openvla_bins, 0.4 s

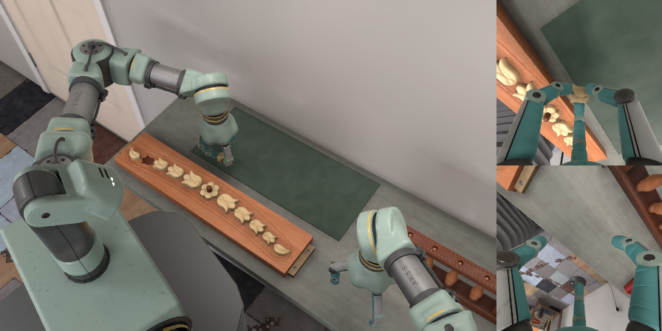R 234 248 1043, 7 58 81, 92 29 -28, 109, tips 0 -62 146, 54 31 147, -54 31 147. L -65 -29 1353, 7 58 81, 58 -69 44, 24, tips 0 20 146, 17 -10 146, -18 -10 147. Base. Camera 1134, -7 -58 -81

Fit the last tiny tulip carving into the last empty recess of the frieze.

128 128 128 128 128 128 196 128 128 128 128 128 128 128 128 128 70 114 118 130 156 168 16 128 128 128 127 129 128 129 129 128 128 128 128
